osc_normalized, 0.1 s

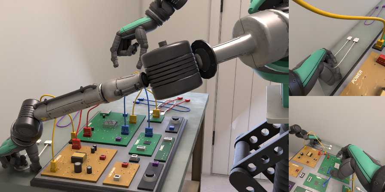R 443 95 229, 0 37 -93, 100 -1 0, 32, tips 15 14 124, 15 79 125, 6 44 74, -10 40 66, -22 39 60. L 635 315 -4, -9 -22 -97, -92 38 -1, 6, tips 18 -32 106, 18 -62 108, 6 -44 74, -10 -40 66, -21 -39 60. Base. Camera 111 1153 514, 25 -91 -32, -97 -26 0

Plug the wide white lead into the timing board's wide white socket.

[0.000, 0.000, 0.000, 0.000, 0.000, 0.000, 0.33, 0.000, 0.000, 0.000, 0.000, 0.000, 0.000, 0.000, 0.000, 0.000, 0.000, 0.000, 0.000, 0.000, 0.000, 0.000, 0.000, 0.000, -0.004, 0.000, 0.000, 0.000, 1.00, 0.003, -0.006, 0.000, 0.003, 0.006, 0.000, 0.000, 0.000, 0.000, 0.000, 0.000, 0.000, 0.000, 0.000, 0.000, 0.000, 0.000, 0.000]
